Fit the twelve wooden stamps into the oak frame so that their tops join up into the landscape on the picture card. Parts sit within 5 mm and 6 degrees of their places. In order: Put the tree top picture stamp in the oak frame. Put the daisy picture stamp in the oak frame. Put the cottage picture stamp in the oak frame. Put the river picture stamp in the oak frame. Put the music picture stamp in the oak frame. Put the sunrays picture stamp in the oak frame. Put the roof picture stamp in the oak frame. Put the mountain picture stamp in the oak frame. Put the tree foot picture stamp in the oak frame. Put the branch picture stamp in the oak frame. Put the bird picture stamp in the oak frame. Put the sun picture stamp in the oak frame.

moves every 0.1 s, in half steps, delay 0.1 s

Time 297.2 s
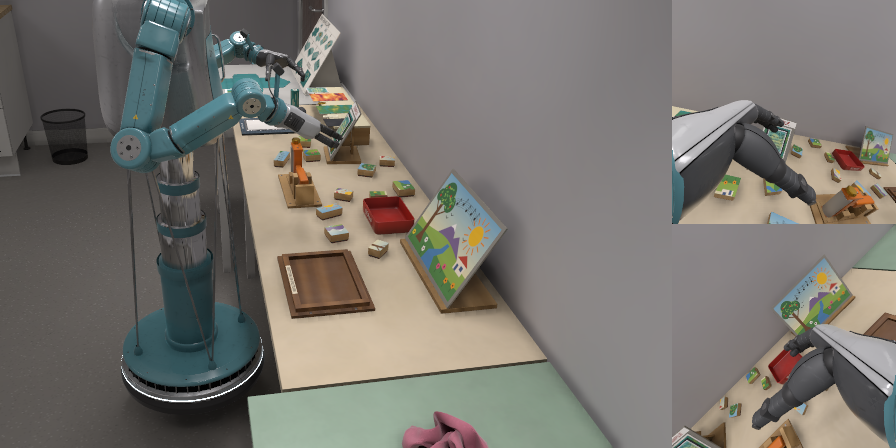C528 R495635631534537587578541452096t515488623i521606624m504606625e393640594 L464645775531542415406500466096t515512623i521394624m504394625e370644767

hold
Lm500502500
Li498500500m500519499
Li496500500m500544485
Li495500500m501556462
Lm502543456
Li498500500m502519468
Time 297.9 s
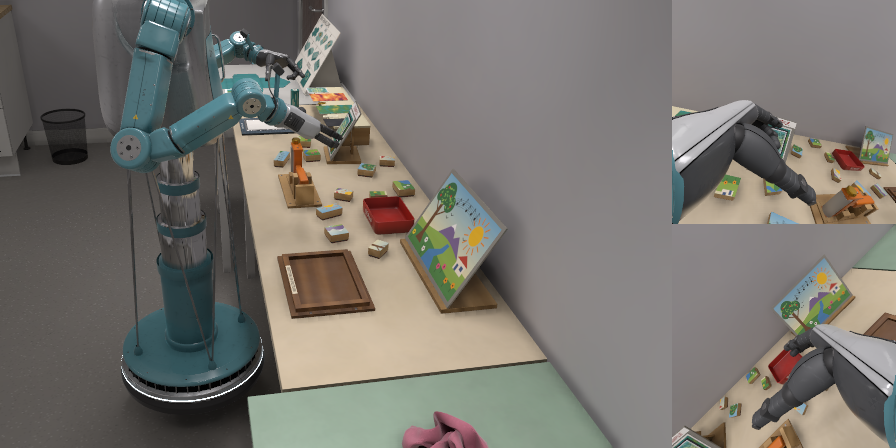C528 R495635631534537587578541452096t515488623i521606624m504606625e393640594 L464645775531542415406500466077t515512623i517395624m505446601e370644767

hold
Lm500501493
Li499501500m500500495
L500484500t500494501i499506501
L503458500t500489501i500511501
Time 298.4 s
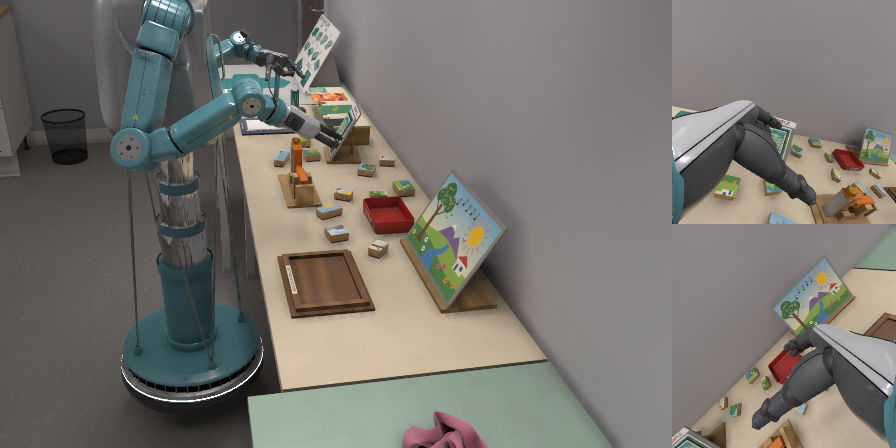C528 R495635631534537587578541452096t515488623i521606624m504606625e393640594 L464645775531542415406500466071t515512623i515396624m506456575e370644767

L511430502t500488501i500514501
L521408505t500487500i500513500
L538398507500498500500t500498500i500502500
L557400510503496500500t500487500i500512500m500500498
L574410510503494500500t500496500i500503500m500500499e586480571
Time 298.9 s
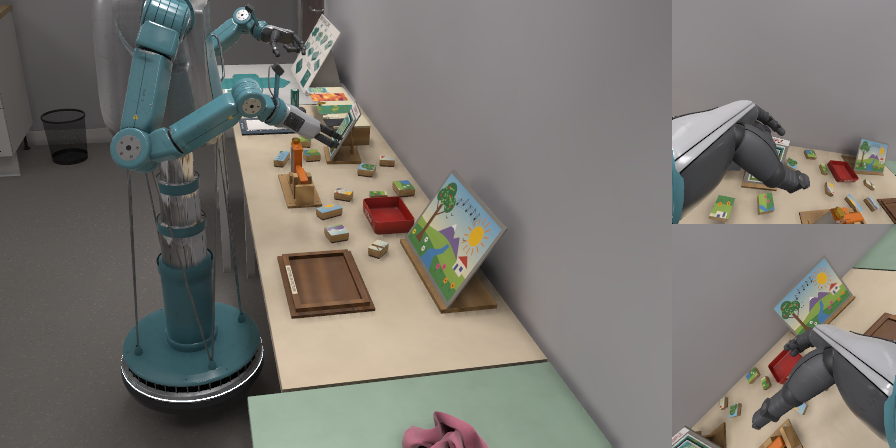C528 R495635631534536587578541452096t515488623i521606624m504606625e393640594 L470623776532543415406500465049t515498624i515411625m506456575e375642778

L589424510503492500500t500490500i500509500
L602438507506490501500t499500500i500497500m500500501
L608450505508486501500t500501500
L612462500508482501500
L614472493510480503500e599468510
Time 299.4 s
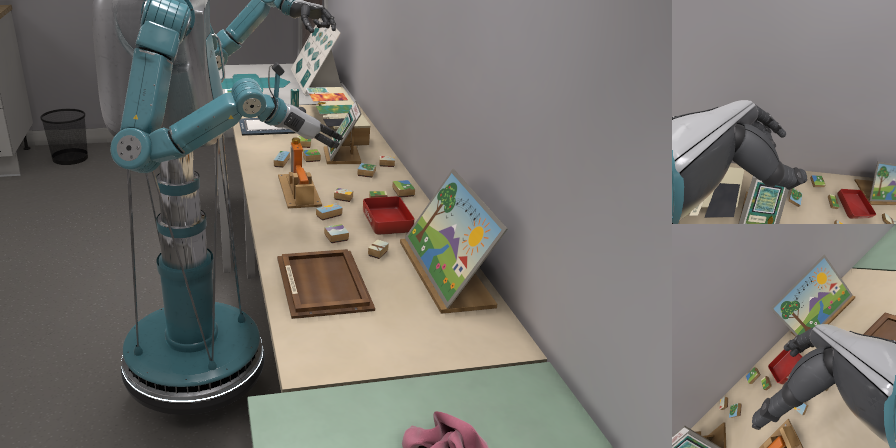C528 R495635631534537587578541452096t515488623i521606624m504606625e393640594 L496605779538548421410501457040t515491625i515415625m506456574e400633796

L616480482512476506500e601470493
L616488472515474507500e601472478
L609500460516470508500
L600512447515466511500
L581526431518460514500
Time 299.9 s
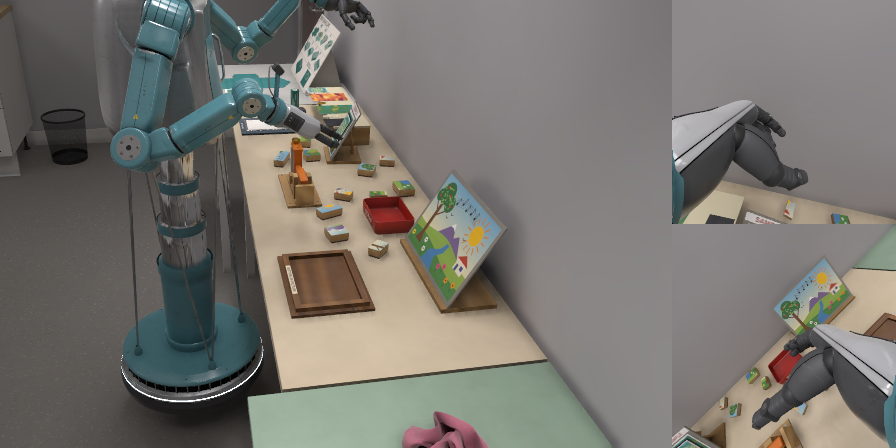C528 R495635631534537587578541452096t515488623i521606624m504606625e393640594 L527602773550560438422501437042t515492624i515415625m506456574e427625794

L559544418520458517500
L528560413519458519500
L501576413514462519500
L484588420510466517500
L474596430507472517500e498524450
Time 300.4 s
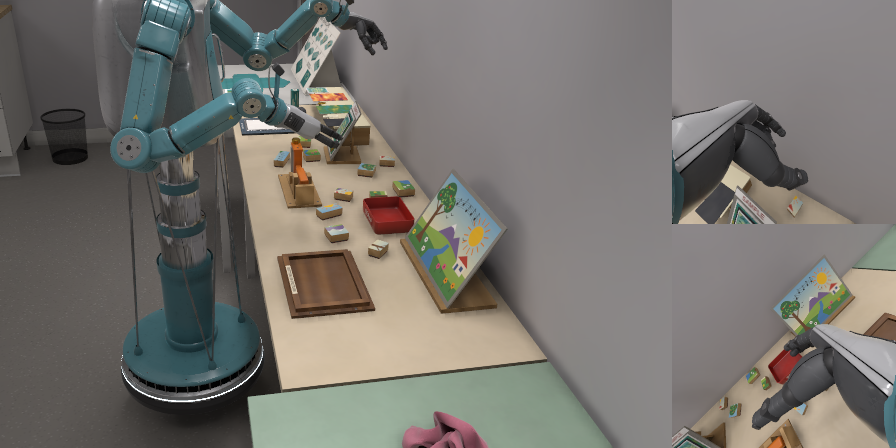C528 R495635631534537587578541452096t515488623i521606624m504606625e393640594 L536618753557576468449501414042t515492624i515414625m506456574e443625774

L470602442505476514500e489520471
L470606452504480512500e480526470
L472610458503484510500e474532464
L474614464501486509500e471532467
L480616473502490506500e470528470
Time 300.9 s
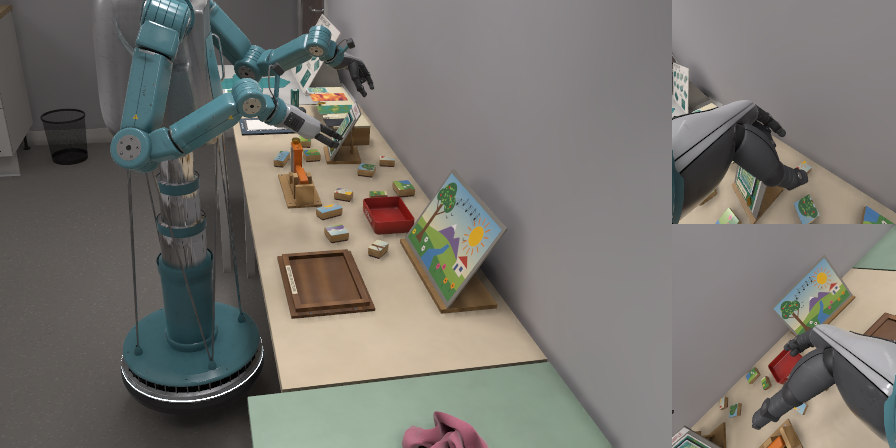C528 R495635631534537587578541452096t515488623i521606624m504606625e393640594 L528646740553583482468500405042t515492624i515415625m506456574e439633763

L486618478502492506500e473524473
L488618484501494504500e477520475
L492618486500496503500e481516477
L496608491e488510477
L498596494501498502500e495504476
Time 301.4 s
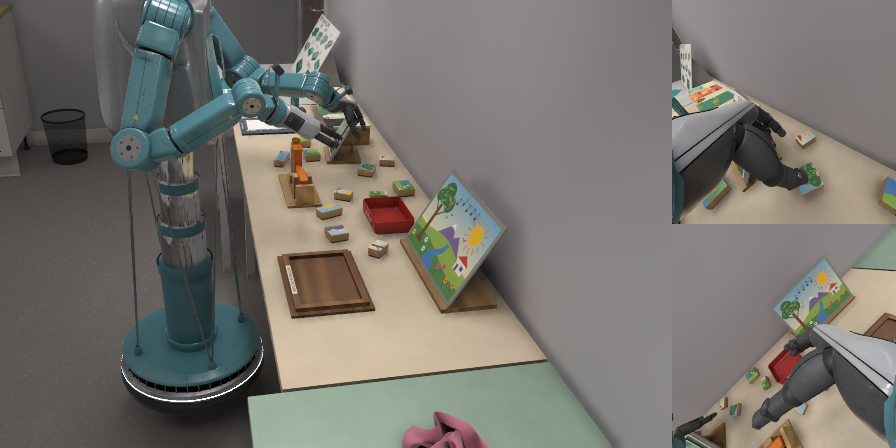C528 R495635631534537587578541452096t515488623i521606624m504606625e393640594 L525678735550585487474500404042t515492624i515415625m506456574e432639756

L500576497e500500480
L500558497e504498485
L500534500
L500512500
hold
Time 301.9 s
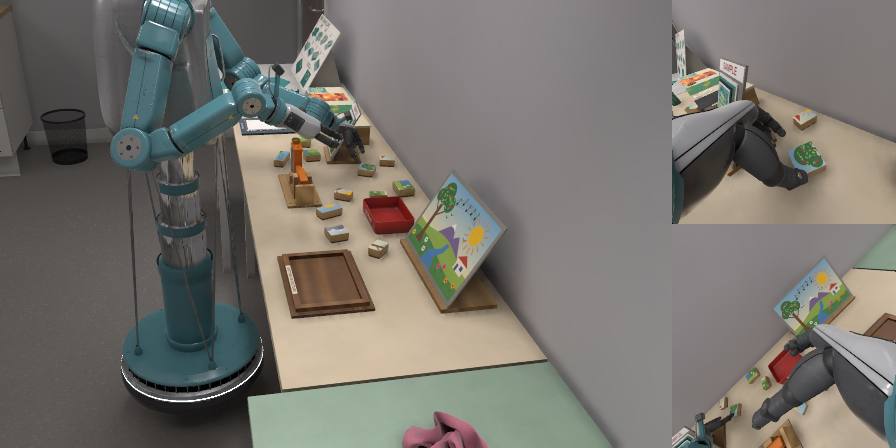C528 R495635631534537587578541452096t515488623i521606624m504606625e393640594 L525694734550586488474501403042t515492624i515414625m506456574e432639751

L500500500498500501500
L500500500
hold
L506504498
L512514496
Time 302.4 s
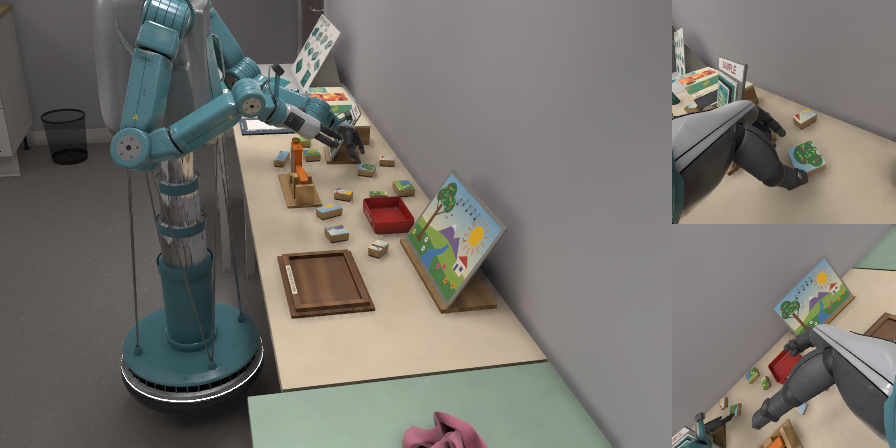C528 R495635631534537587578541452096t515488623i521606624m504606625e393640594 L525694734550586487474500403042t515492624i515414625m506456574e432639751

L516520495
L516526495
L515526494t500498500i500502500e525482484
L514524495t500492500i500508500m500500498e525482487
L510518497t500495500i500505500m500501500e521484487
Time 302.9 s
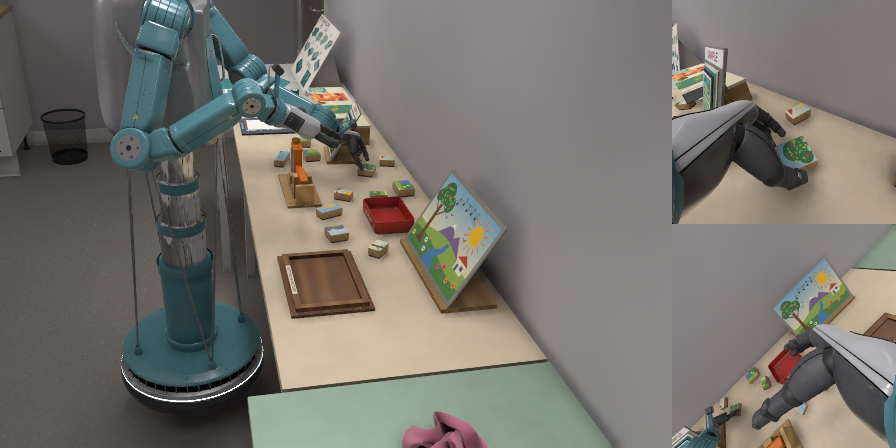C528 R495635631534537587578541452096t515488623i521606624m504606625e393640594 L529700733550586487474500403040t515491624i515415625m506456574e437636746

L506516498t500496500i500505500e515486489
L503510500t500497500i500505500m500500501e510492493
Le503496498
L500502500t500497500
Li500504500
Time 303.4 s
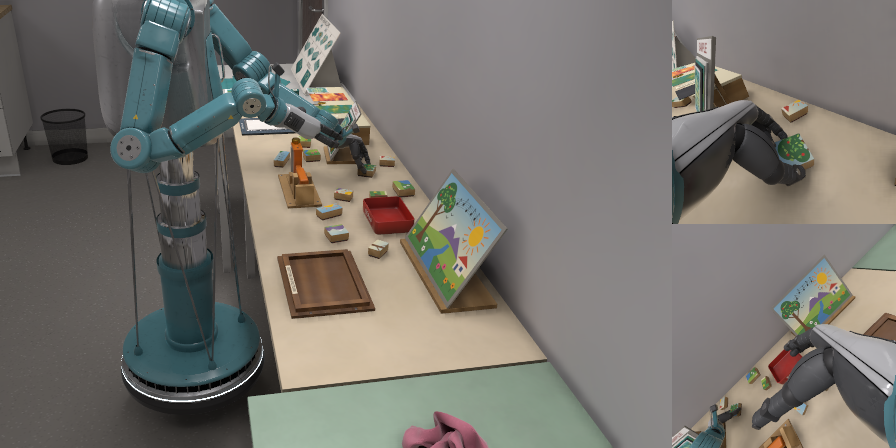C528 R495635631534537587578541452096t515488623i521606624m504606625e393640593 L531703733550586487474500403031t515486625i515423626m506457574e441633744

Lt501491499i501509499m500500497
Lt501485498i502515497
Lt501485498i502516497m500500497
L500484500t501483497i502517496m500500497
L500458500i501516497m500500497e497506537
L509434499499508498500m500500497e499502553
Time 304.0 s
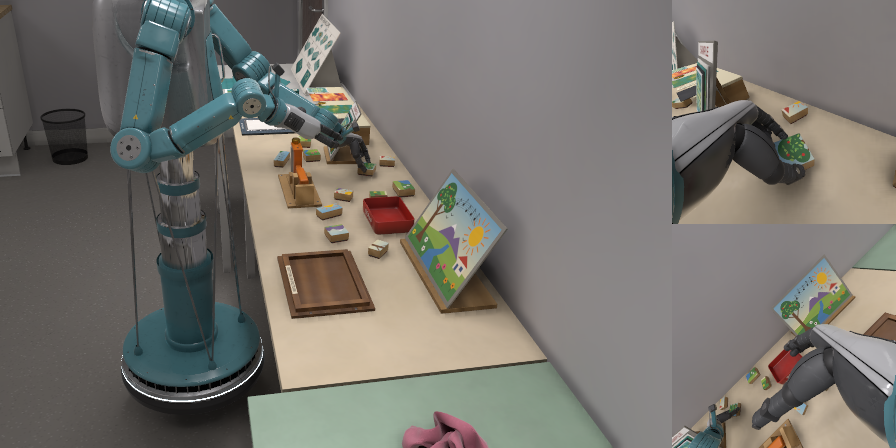C528 R495635631534536587578541452096t515488623i521606624m504606625e393640594 L531701732550586487475500403029t515484624i516425625m506456570e441633744

L525418494500524500500m500500497e504494556
L539416489500540500500e509486560
L548422487500556500500m500500497
L547430490500564500500
L540436493500568500500m500500497
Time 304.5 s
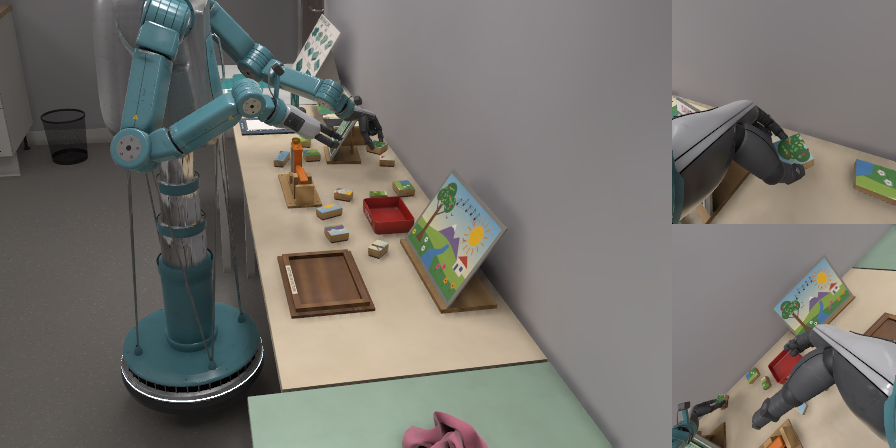C528 R495635631534536587578541452096t515488623i521606624m504606625e393640594 L539680730542586471444500417029t515484624i515425625m506456566e442631760

L528438502500570500500
L515438511498568501500
L503436525497566500500m500499499
L493436538497564500500
L482438553499558498500
